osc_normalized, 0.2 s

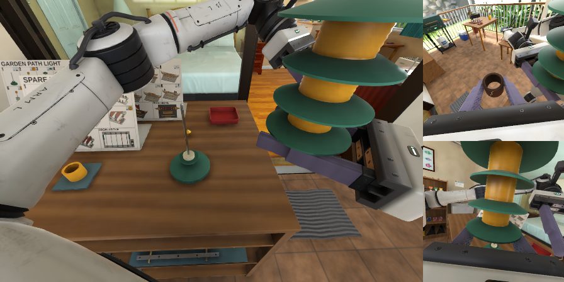R 376 9 317, 19 98 0, 98 -19 0, 77. L 517 -93 316, -28 -75 -60, -94 35 0, 54. Base. Head 21 42. Camera 148 30 466, 69 27 -67, 37 -93 0

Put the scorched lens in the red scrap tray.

[0.001, 0.001, -0.003, 0.000, 0.000, 0.000, -0.21, 0.187, 0.201, -0.129, 0.069, 0.006, 0.185, 0.24, 0.000, 0.000, 0.000, 0.000, 0.000]
